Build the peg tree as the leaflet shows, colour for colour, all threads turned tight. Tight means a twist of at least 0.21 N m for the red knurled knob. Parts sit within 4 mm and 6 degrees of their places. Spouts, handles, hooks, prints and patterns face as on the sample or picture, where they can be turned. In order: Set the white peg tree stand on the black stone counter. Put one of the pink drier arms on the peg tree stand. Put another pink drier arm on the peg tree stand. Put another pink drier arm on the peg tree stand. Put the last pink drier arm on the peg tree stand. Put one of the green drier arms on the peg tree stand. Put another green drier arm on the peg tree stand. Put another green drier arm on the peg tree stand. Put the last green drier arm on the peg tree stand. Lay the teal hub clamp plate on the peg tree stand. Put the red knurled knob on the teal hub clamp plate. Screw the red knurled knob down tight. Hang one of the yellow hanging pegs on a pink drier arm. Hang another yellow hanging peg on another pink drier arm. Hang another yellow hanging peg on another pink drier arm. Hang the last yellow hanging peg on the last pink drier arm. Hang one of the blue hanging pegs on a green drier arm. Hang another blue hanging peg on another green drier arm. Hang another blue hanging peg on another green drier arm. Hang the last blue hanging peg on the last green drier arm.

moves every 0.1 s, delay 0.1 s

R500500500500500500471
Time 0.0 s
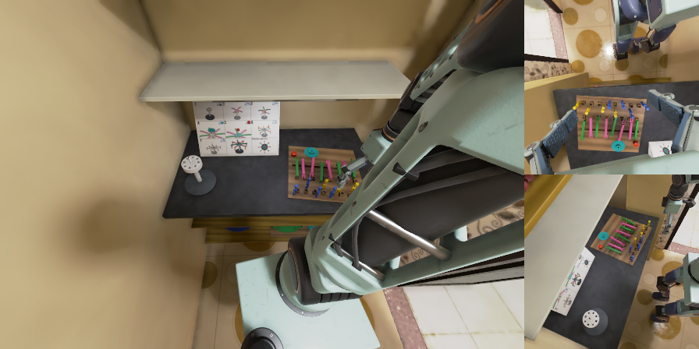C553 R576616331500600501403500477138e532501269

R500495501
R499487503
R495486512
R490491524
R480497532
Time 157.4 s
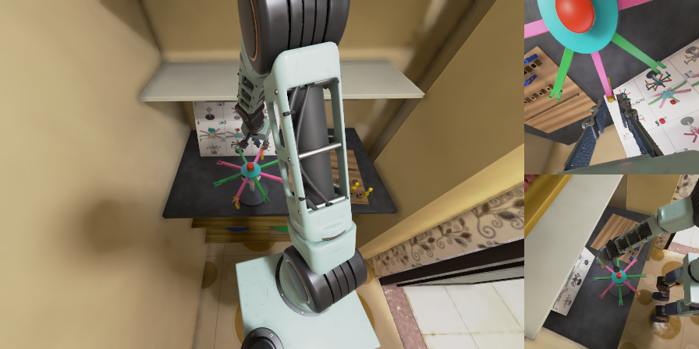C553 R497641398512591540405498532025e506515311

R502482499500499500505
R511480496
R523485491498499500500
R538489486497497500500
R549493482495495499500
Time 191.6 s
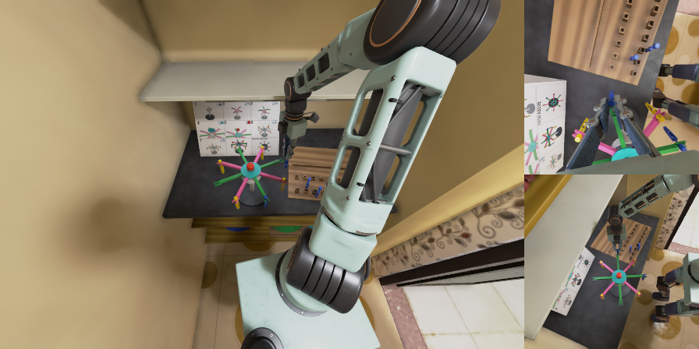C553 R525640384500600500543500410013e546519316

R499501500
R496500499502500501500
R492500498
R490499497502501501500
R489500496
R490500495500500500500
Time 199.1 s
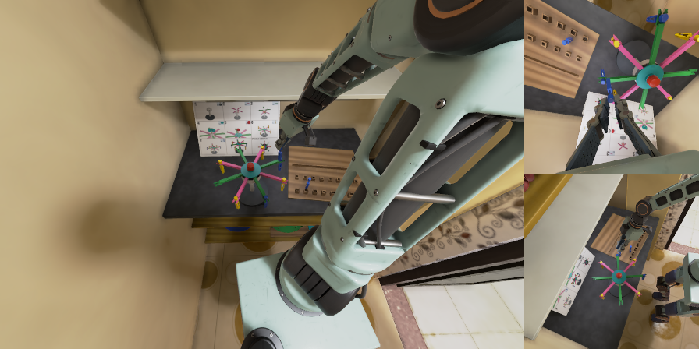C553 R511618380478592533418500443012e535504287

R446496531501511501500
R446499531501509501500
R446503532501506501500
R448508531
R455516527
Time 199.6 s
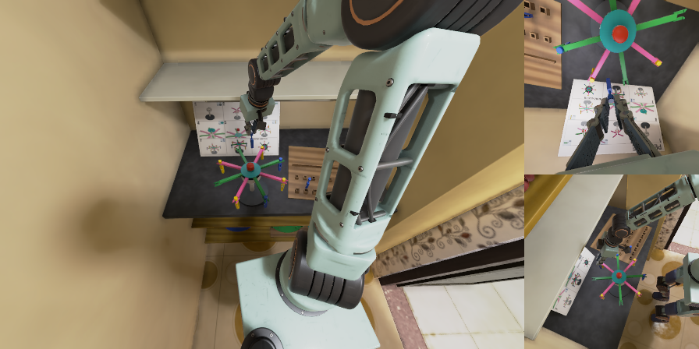C553 R484617394482591536410500456012e529508301

R465524521
R480533512
R492539505
R499535501501500500500
R501526500
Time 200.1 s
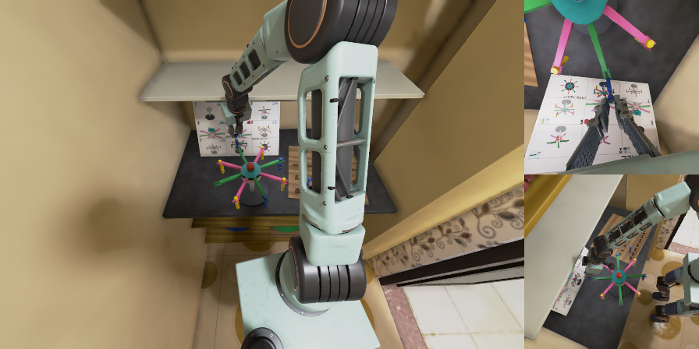C553 R468633404482591537410499457012e519518319

R501513499
hold
hold
R501500500
hold
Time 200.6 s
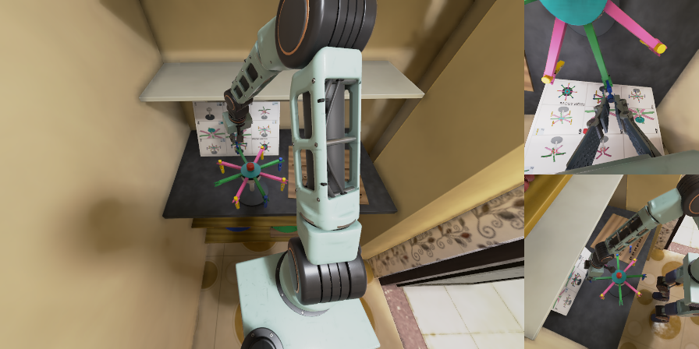C553 R468638404482591537410500457012e518519320

hold
R501502496
R502503491
R503502489
R505501488
R505501490
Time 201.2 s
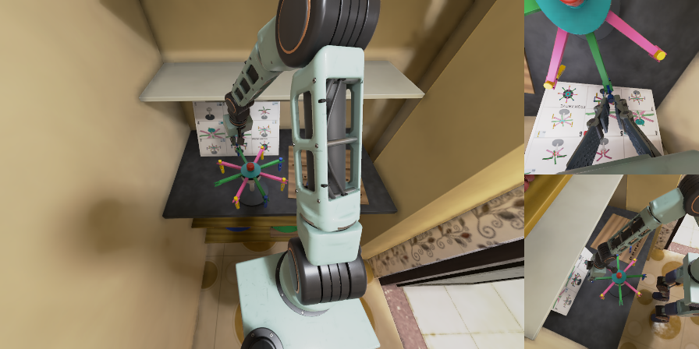C553 R469639401482591537410500456012e518518319

R505501491
R503502493
R501503497
R500504499
R500505500
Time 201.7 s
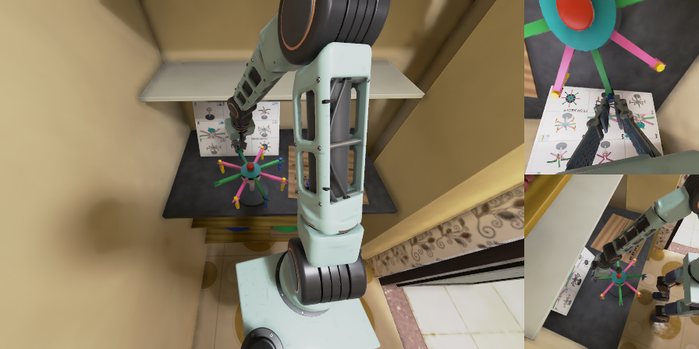C553 R471640397482591537410500457012e518517316

hold
hold
hold
R500500500500500500512
hold
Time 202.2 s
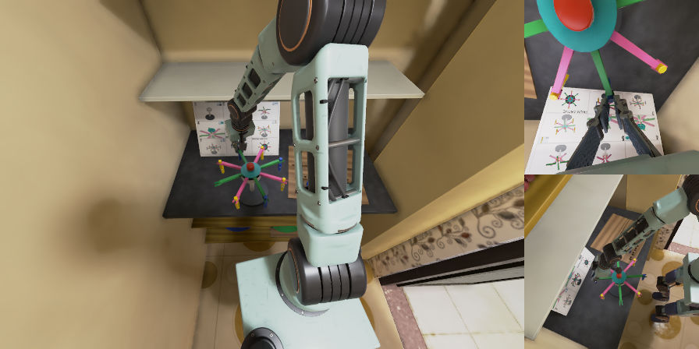C553 R471641397482591537410500457012e518517317

hold
hold
hold
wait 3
R500491499
R503483499500500500505
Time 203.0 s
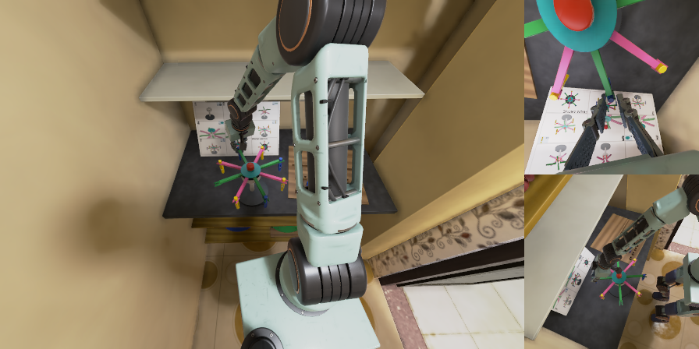C553 R471641397482591537410500457025e518517317

R513482496499501500500
R525485492497502500500
R539488488495504500500
R549490485493506500500
R555494483492507499500e527493485
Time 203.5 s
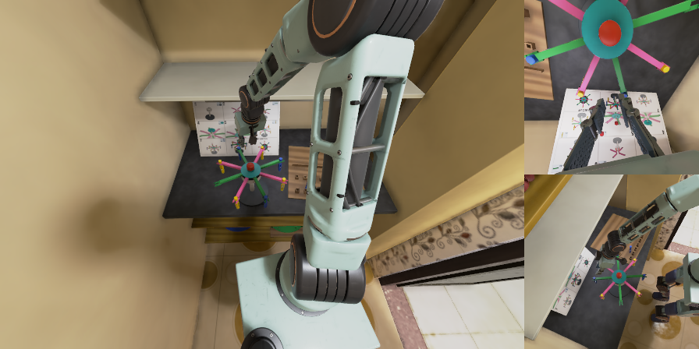C553 R484632393484593533408498461030e526512310

R555497483491508499500
R556501482490508499500
R556504482491508498500
R556510482491508497500
R554514483491509497500
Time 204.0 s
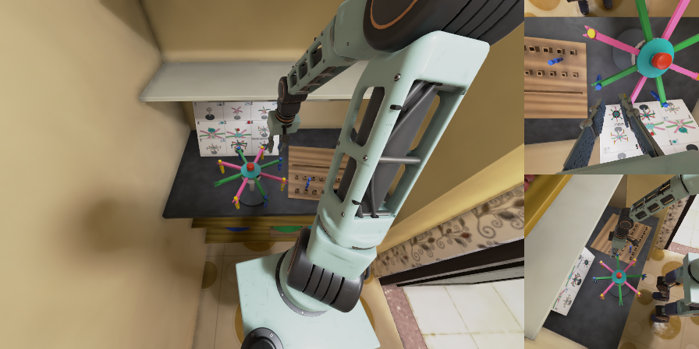C553 R515632383490597520403495475030e537510303

R553518484491509497500
R553521483492508497500
R550523484492508496500
R547526484492508496500
R538527488494506497500
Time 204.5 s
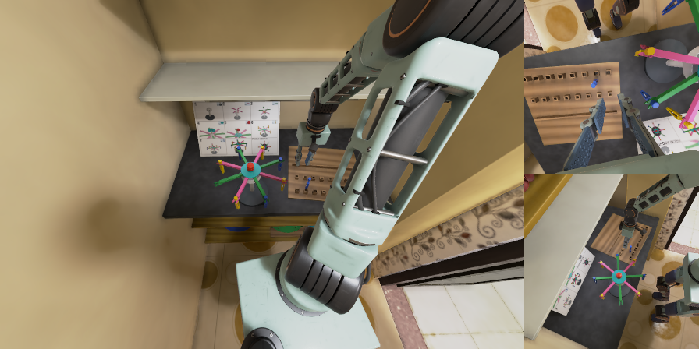C553 R543643375497600505400498491030e545513307

R527526492497504498500
R513523496
R504519499
R500512500500500499500
hold
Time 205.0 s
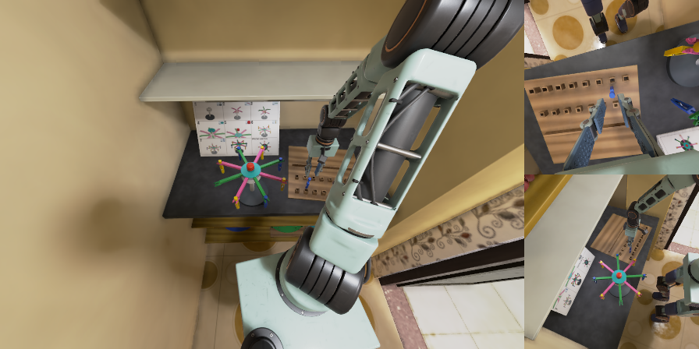C553 R553656372499600501400499496030e551519315

hold
hold
hold
R499505499500504500500
R498510498500508500500
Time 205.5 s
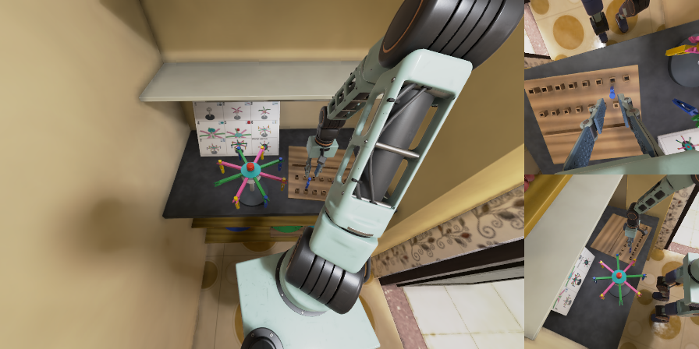C553 R553656372500600501400500497030e551519315

R498513498500507500500
R499513499500505500500
R500511500
R500509500e504505505
R500505500e504504503
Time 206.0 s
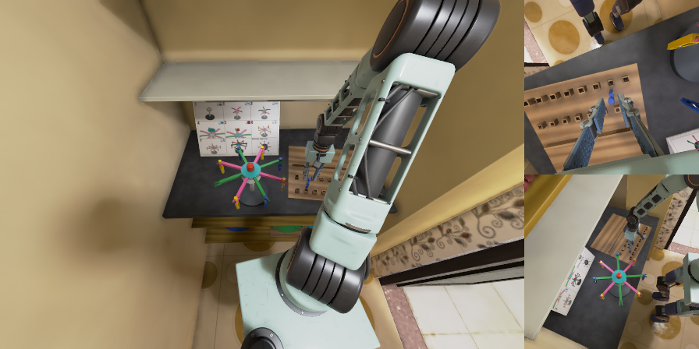C553 R552663371500600501400500507030e550522319

R500503500
hold
R500501500
R500500500500500500479
hold
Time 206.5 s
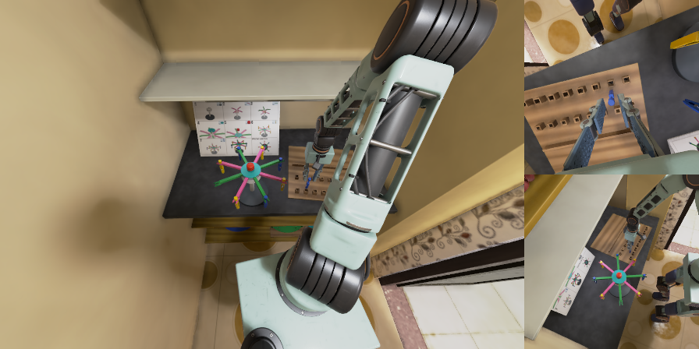C553 R552664371500600501400500507029e551523320

hold
hold
hold
hold
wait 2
R500491500
